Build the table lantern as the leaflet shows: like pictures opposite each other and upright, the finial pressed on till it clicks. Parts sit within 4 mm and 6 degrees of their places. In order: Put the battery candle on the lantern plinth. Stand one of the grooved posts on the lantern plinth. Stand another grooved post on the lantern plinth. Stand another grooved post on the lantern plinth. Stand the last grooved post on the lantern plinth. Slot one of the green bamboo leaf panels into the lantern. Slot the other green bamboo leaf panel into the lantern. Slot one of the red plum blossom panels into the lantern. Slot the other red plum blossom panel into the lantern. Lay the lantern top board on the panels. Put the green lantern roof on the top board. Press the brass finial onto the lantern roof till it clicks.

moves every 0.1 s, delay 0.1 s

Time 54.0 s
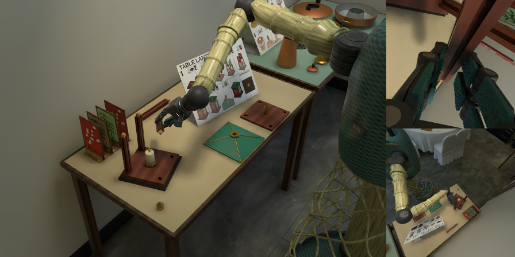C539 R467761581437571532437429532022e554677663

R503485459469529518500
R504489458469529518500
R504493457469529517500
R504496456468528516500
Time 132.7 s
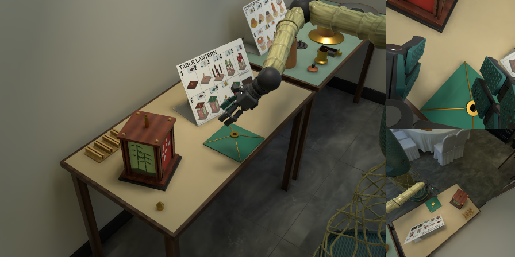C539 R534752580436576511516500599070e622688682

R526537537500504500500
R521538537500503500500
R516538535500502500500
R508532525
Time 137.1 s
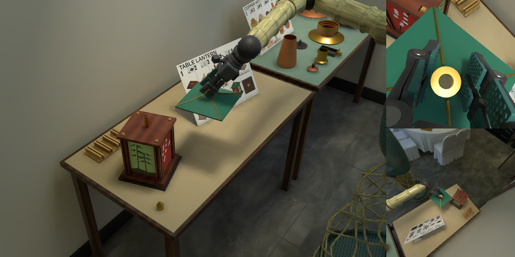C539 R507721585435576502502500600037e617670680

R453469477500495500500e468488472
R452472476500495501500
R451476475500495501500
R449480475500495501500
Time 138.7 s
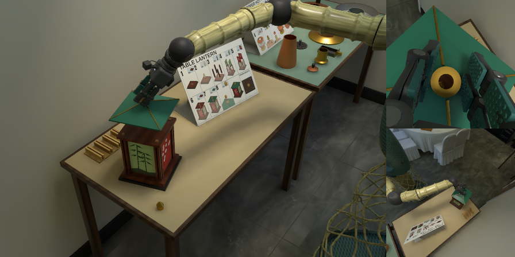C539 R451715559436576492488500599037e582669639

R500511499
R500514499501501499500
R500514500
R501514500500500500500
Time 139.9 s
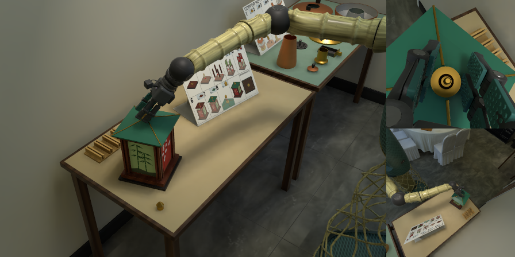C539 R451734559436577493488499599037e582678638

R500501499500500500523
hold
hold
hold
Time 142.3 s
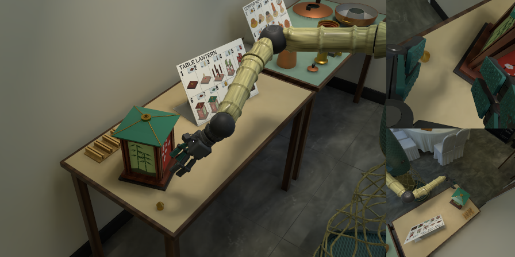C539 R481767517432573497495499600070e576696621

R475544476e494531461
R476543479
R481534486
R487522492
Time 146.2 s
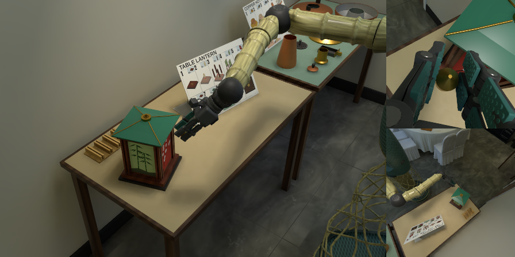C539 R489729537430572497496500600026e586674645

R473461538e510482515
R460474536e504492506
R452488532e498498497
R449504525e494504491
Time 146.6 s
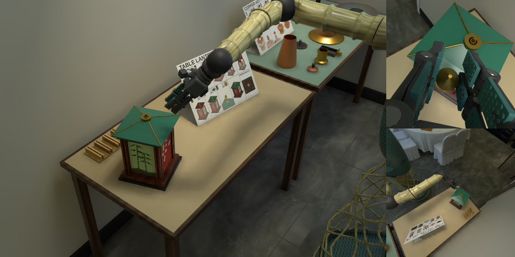C539 R475715553431572497496500600026e588669649

R455517517e490512485
R471521510
R489522504
R498511501
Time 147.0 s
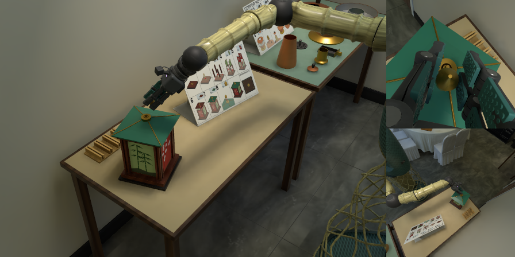C539 R459723560431572497496500600026e585674644

hold
hold
hold
R493502499
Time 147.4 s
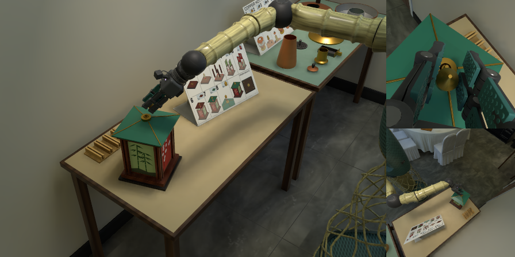C539 R459724560431572497496500600026e585674644

R486505498
R484507498501500500500
R488509498
R494509499
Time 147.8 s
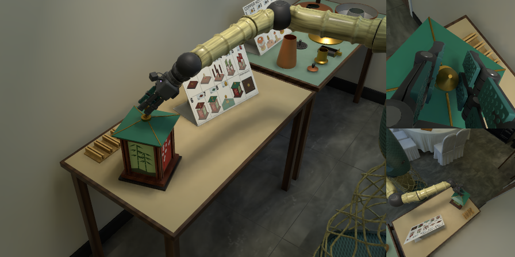C539 R453727559431572498496499600026e582676639

R499509501
R500509500
R500510499
R500510499
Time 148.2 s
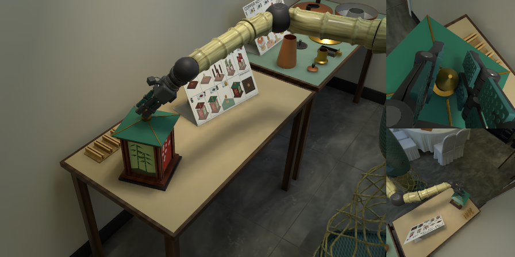C539 R452730559430572498496499600026e582677639

R500514500
R500514500
hold
hold
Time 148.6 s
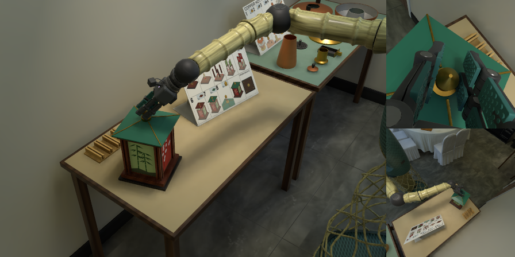C539 R452731559430571498496499600026e582678639

R500508499
R499505499
R499501499
R500499499
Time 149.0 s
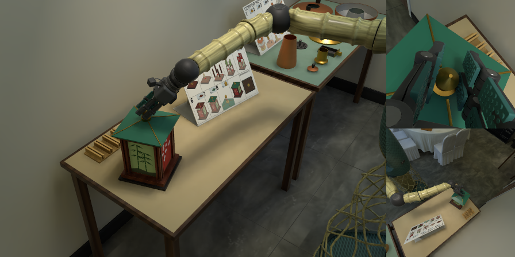C539 R452731559430572498496499600026e582677639

R500498499
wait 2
R500499500
R501500500500500500530
hold
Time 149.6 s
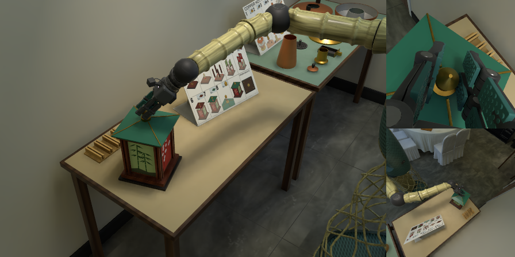C539 R452731559431572498496499600026e582677639

hold
hold
R500499499
R502491500
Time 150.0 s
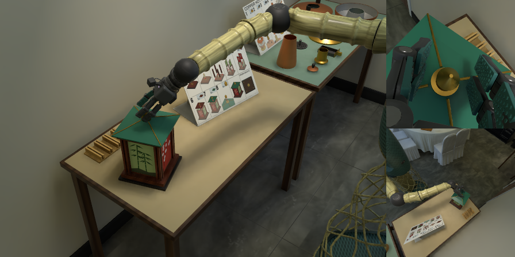C539 R452731559431572498496499600056e582677639

R507481500
R515471500e506489511
R523465501
R532464501
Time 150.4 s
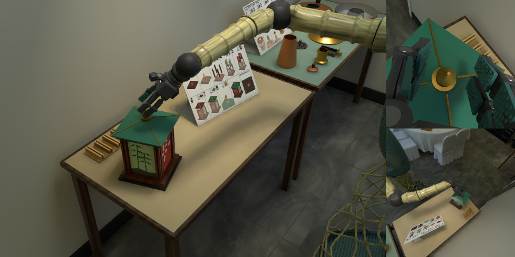C539 R457722559430572498496499600056e585672644

R538467501
R539472501
R536476501
R528483501
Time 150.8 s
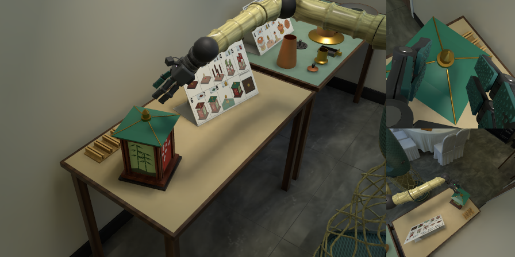C539 R473708560430571498496499600056e592664654

R519488500e507497509
R509495499e503500504
R502499499
hold
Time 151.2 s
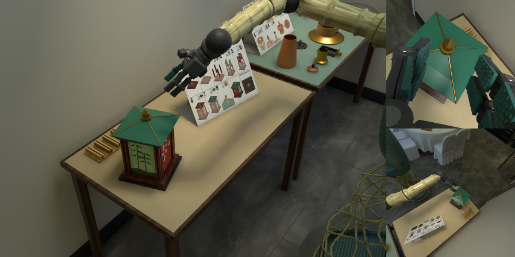C539 R480704560430572498496499600056e594663656

hold
hold
hold
hold
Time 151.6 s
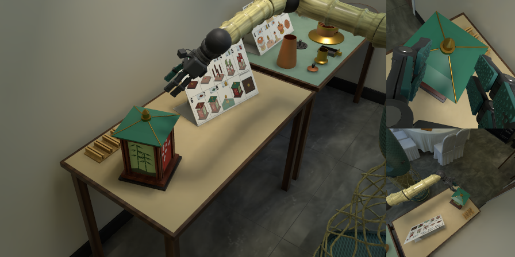C539 R480704560431572498496499600056e594663656

hold
hold
hold
hold
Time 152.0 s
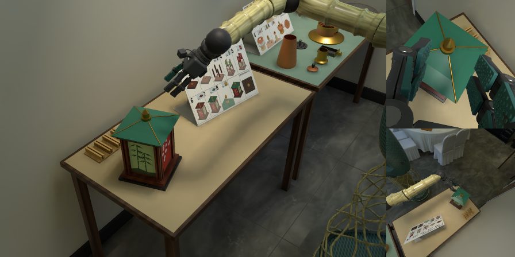C539 R480704560431572498496499600056e594663656

done
